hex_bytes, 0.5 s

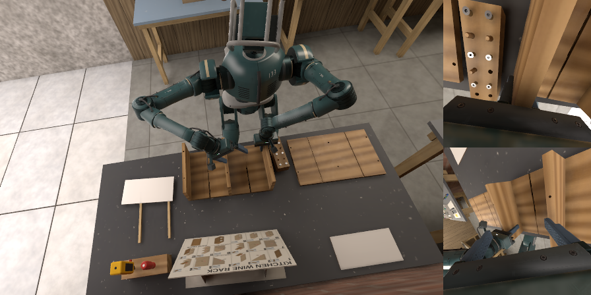R -16 900 449, 62 79 5, -78 62 -6, 110. L 133 1045 557, 0 100 0, -99 0 -10, 16. Base. Camera 1105, -7 87 48, 100 8 0

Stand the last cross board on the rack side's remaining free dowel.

8008008008008008000007FF802862800800800FF6800800800
